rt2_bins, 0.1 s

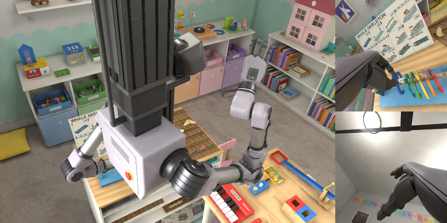R 461 -76 909, 87 49 4, -3 -3 100, 96, tips 15 -12 123, 26 105 124, 5 106 125, -16 106 122, -40 102 103. L 109 398 155, 1 3 -100, 8 -100 -3, 2, tips 15 -35 124, 21 -58 125, 5 -45 63, -12 -43 55, -28 -40 51. Base. Camera -365 -600 1388, 48 60 -64, 79 -62 2

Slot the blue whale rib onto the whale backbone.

0 128 128 128 128 128 128 0 128 128 128 128 128 128 128 128 128 128 128 128 128 128 128 127 128 123 128 128 128 255 128 128 128 128 128 128 128 128 128 128 128 128 128 128 128 128 128 128
